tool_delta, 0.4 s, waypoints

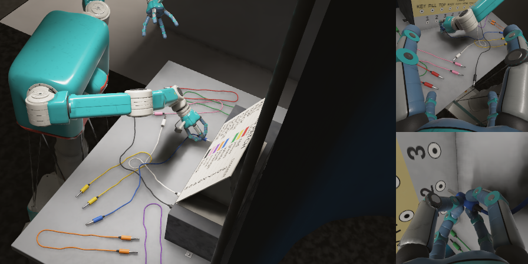R 210 1457 1276, 65 68 -32, -11 51 85, 9, tips 0 -6 119, 16 0 123, 0 16 123, -5 0 118. L -4 1215 1642, 27 39 -88, -32 -83 -46, 126, tips 0 73 123, 73 0 123, 0 -73 123, -73 0 123. Base. Camera 1513, 10 74 66, 99 -13 0

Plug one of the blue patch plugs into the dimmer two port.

R492493509501498501491t500509494i474500484m500476485r513500491 L500500500500500500500 B500500500
